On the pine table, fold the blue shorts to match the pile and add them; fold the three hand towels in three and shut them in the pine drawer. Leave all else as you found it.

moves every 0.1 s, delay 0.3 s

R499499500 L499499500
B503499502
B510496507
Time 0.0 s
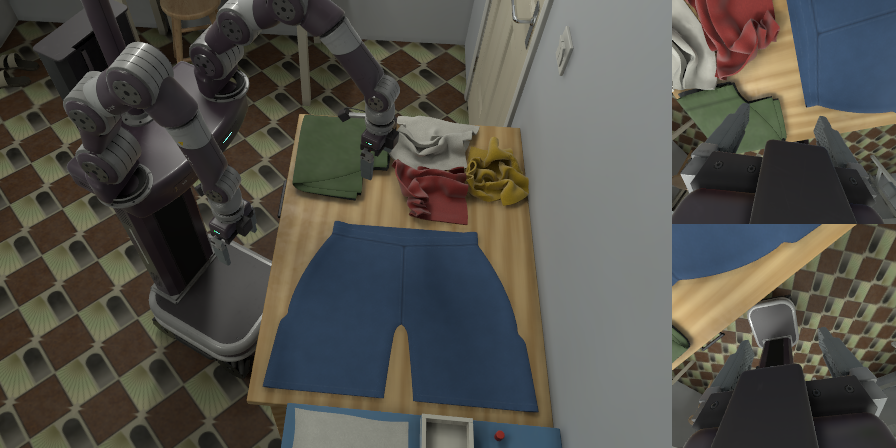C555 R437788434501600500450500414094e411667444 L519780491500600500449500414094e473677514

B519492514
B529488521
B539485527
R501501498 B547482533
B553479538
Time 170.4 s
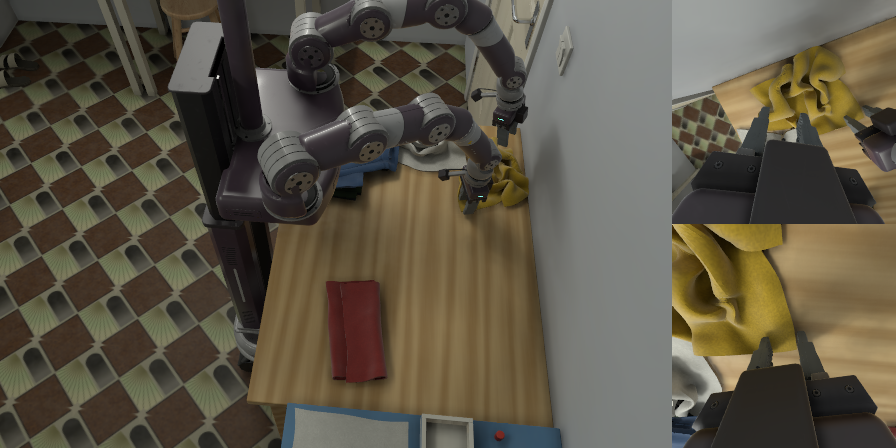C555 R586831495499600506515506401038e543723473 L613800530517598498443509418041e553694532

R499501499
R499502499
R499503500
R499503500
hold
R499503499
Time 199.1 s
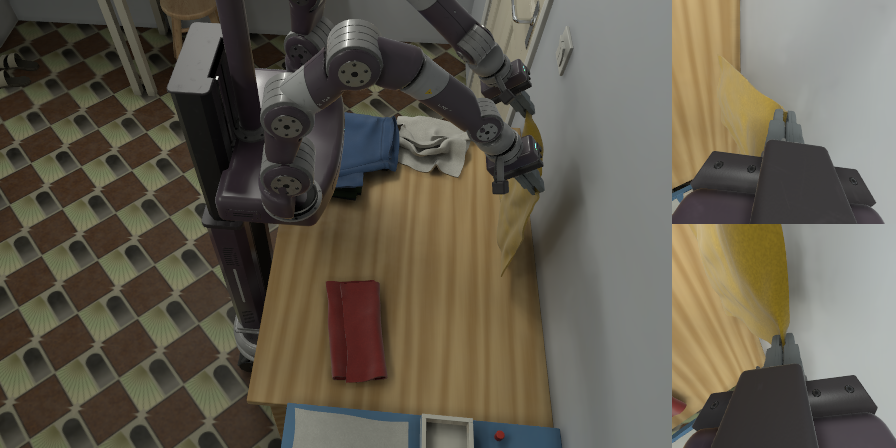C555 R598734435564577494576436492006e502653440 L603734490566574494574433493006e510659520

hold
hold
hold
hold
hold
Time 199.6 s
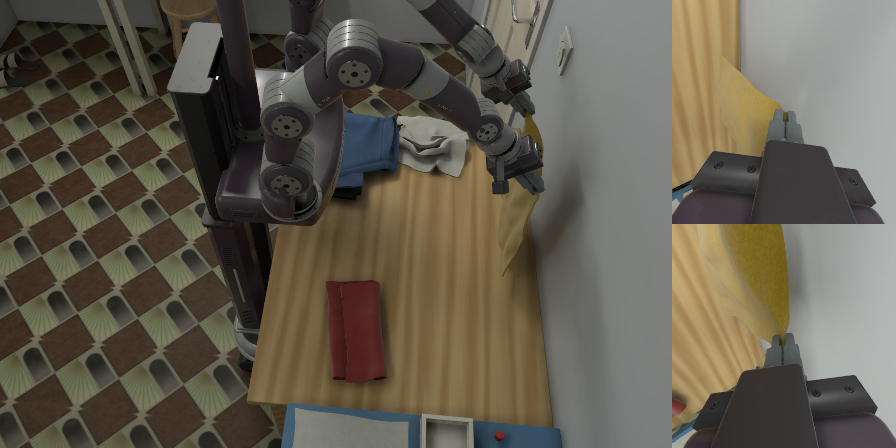C555 R598734435564577494576436492006e502653440 L603734490566574494574433493006e510659520

R500499501 L500500501
R507502501 L507502502
R515505501499499499500 L515505502
R522512502499499498500 L522510503
R523518502500500497500 L523516504
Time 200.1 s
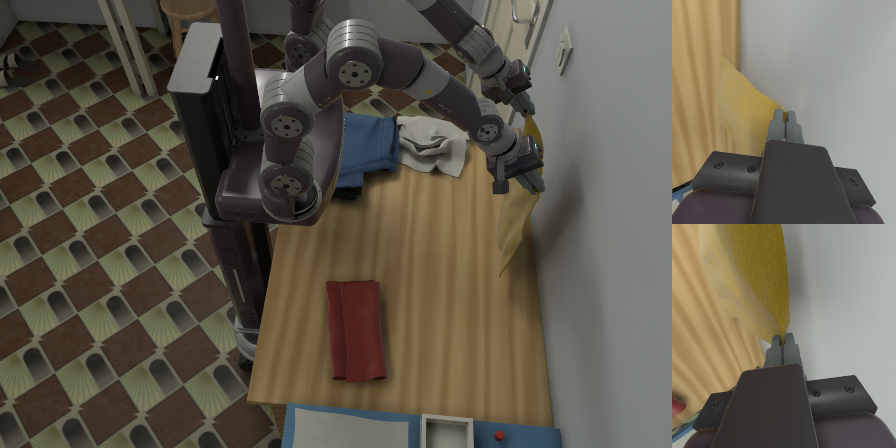C555 R599734435564577494576436492006e503654440 L604735490567574494574433493006e511660520

R513523501500500500500 L515521504500500502500
R501526501500500503500 L502526502501500504500
R491528501500500505500 L491529502501500506500
R486530502501500507500 L485530502501500507500
R482527502501500509500 L482526502500500508500
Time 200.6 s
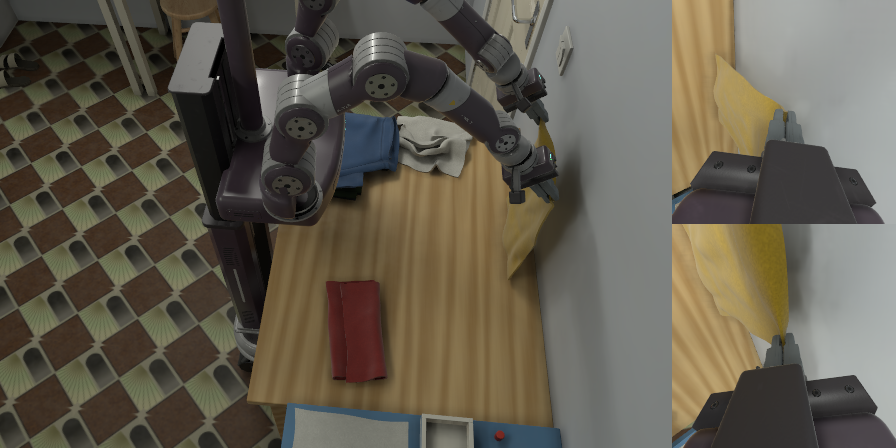C555 R608745435564577494577436493006e513661440 L613745492564577494577436492006e521665518

R479523502501500510500 L479523502501500510500
R475518503501500510500 L475519503501500511500
R470517503501500511500 L470517503501500511500
R466515503501500511500 L467515503501500510500
R465515503501500511500 L465514503501500511500
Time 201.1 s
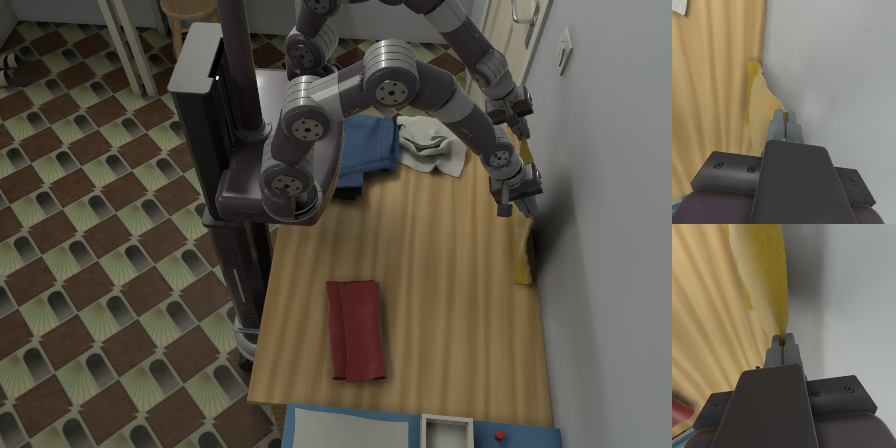C555 R599758436551586495586449492006e517663440 L604758493551586495586449491006e523667516

R466515504501500511500 L465516504501500511500
R467516504501500511500 L467516503501500511500
R469517503500500510500 L469517503501500510500
R470518503500500509500 L470518503501500510500
R470519503501500509500 L471519503501499509500
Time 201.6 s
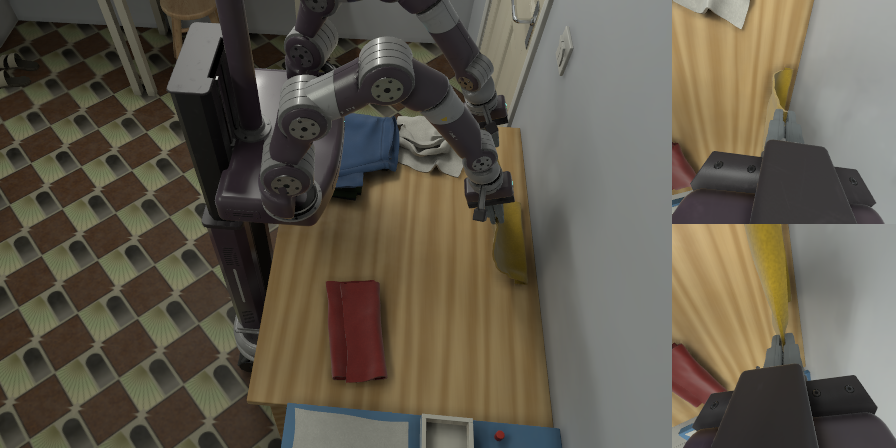C555 R582767438533594497594467491006e515662440 L587767494534594497594466491006e521665516

R471519502501500509500 L471519503501500509500
R472519502501500509500 L472519503500500509500
R472519503501500509500 L472520503500500509500
R472520503501500509500 L472520503501500509500
R472520503501500509500 L471520504501500509500
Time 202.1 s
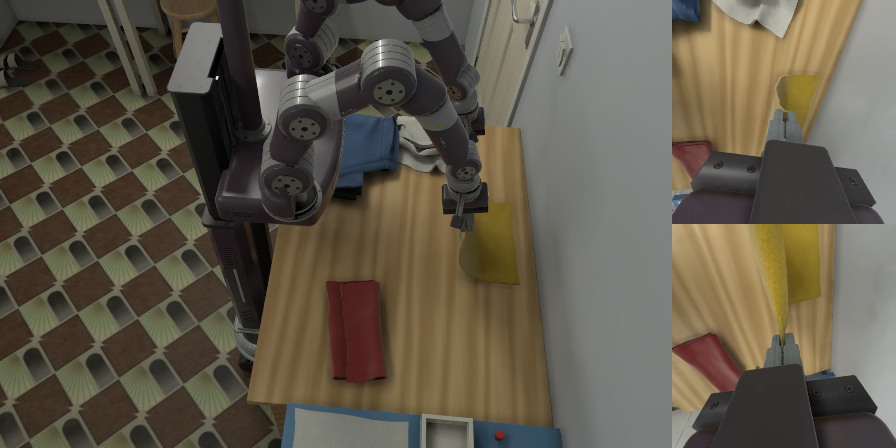C555 R567777439518598498598482491006e516664441 L572777496518598499598482491006e522667515

R472520502501500509500 L472520503501500509500
R472520502500500508500 L473520503500500508500
R473520502500500505500 L472521503500500505500
R472520503 L472521504500500502500
R473520503 L473520503500500501500
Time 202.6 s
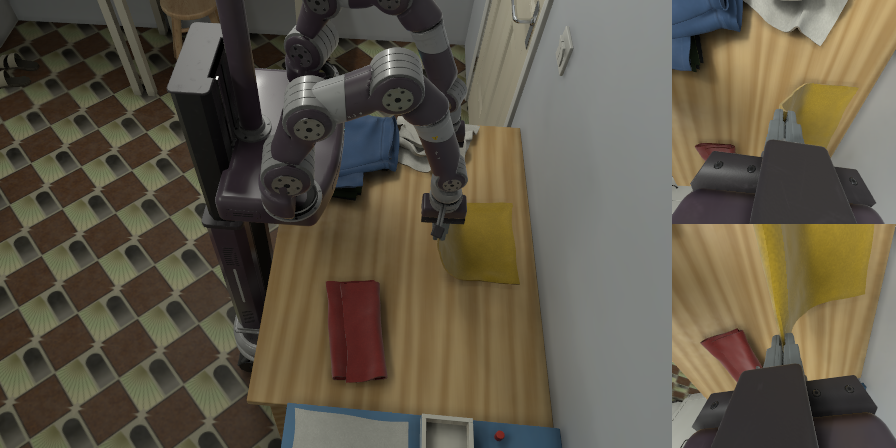C555 R553789440502600500600498491006e520669441 L558788497502600500600498490006e525672512

R473520502 L472520503
R473520502 L473521503
R473520502 L473521503
R473521503 L473521503
R473521503 L473521503
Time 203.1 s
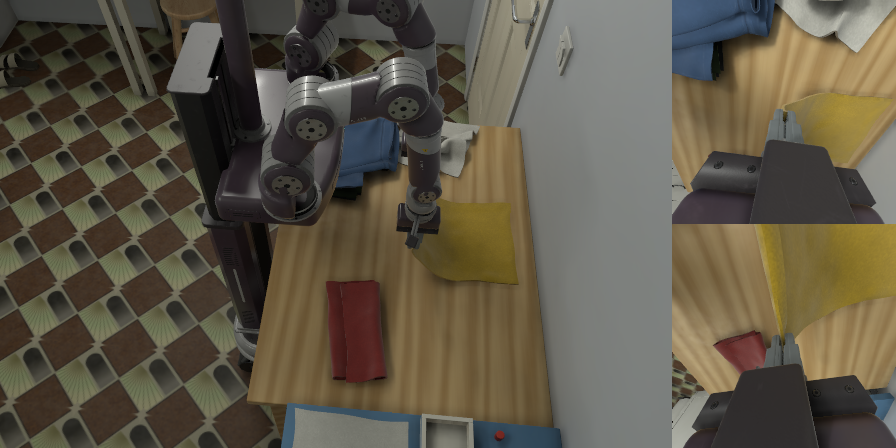C555 R539800441501600500600499491006e523675442 L544800498500600500600500491006e525677509

R473521503 L473521503
R473521502 L473521503
R473521502 L473521504
R475520502 L475520503
R480516502 L480516503
